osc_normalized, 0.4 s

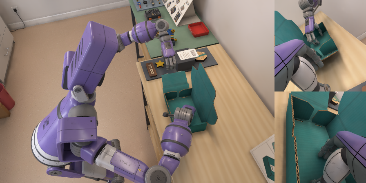R 542 -41 877, 1 1 -100, 57 82 1, 58, tips 15 10 124, 21 81 126, 4 85 125, -13 86 122. L 529 282 969, 1 -14 -99, -8 99 -14, 41, tips 15 -19 125, 21 -75 125, 4 -75 125, -12 -76 122. Base. Camera 295 -638 1898, 3 64 -77, 98 -16 -10

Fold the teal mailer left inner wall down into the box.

[0.000, 0.000, 0.000, 0.000, 0.000, 0.000, -0.26, 0.000, 0.000, 0.000, 0.000, 0.000, 0.000, 0.000, 0.000, 0.000, 0.000, 0.000, 0.000, 0.094, -0.190, -0.092, 0.029, 0.002, -0.040, -0.05, 0.000, 0.026, 0.000, 0.000, -0.029, -0.001, 0.000, -0.027, 0.003, 0.000, -0.018, 0.000, 0.000, 0.000, 0.000]
